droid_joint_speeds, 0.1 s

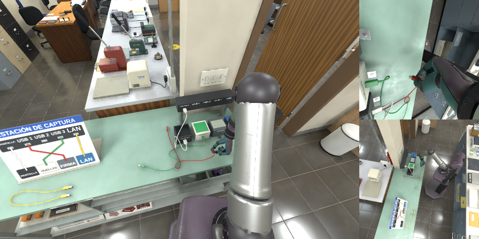R joints -5 49 -13 101 23 57 80, 434 36 936, -16 74 -66, -43 -65 -63, 0, tips 16 37 123, 16 55 125, 7 45 63, -10 43 56, -22 42 51. Torso joints 803. Base. Camera 19 167 1684, 63 10 -77, 16 -99 0

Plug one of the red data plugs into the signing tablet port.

[1.07, 0.51, 0.48, -0.54, 0.47, 0.19, -1.25, 1.00, 0.000, 0.000, 0.000, 0.000, 0.000, 0.000, 0.000, 0.000, 0.000, 0.000, 0.000, 0.000, 0.000, 0.000, 0.000, 0.000, 0.000, 0.000, 0.00]
